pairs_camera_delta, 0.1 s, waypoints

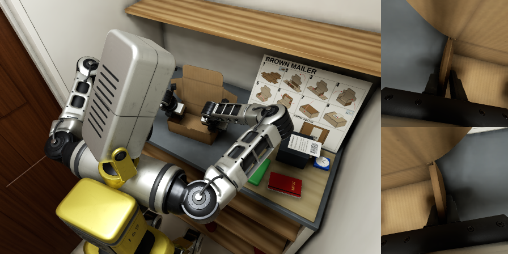R 126 8 1097, 24 33 91, 89 29 -34, 10. L -55 -60 1159, 25 29 92, 90 30 -33, 22. Base. Camera 838, -5 -68 -73

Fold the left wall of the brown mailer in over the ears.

R: position x=+2 y=+5 z=+10 rotation rx=+1.8 ry=+0.4 rz=-0.4 grip=-1 | L: position x=-4 y=-2 z=+2 rotation rx=-0.1 ry=+0.0 rz=-0.1 grip=-11 | base forward=+0 left=+0 turn_left=+0.0
